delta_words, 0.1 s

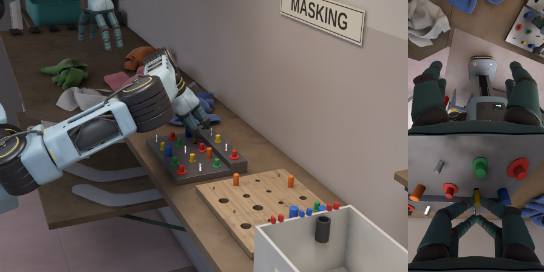R -11 609 1449, 45 87 22, -45 0 89, 5, tips 18 -8 130, 19 13 130, -19 5 130, -19 -4 130. L -280 396 1555, 0 100 0, 67 0 -74, 112, tips 19 66 131, 19 -66 131, -19 -66 131, -19 66 131. Base. Camera 667, 0 40 92, 100 0 0

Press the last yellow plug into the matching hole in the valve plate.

R left 1 down 9 near 1 close 5t500523486i500462474m500466474r500533473 L right 0 B500500500
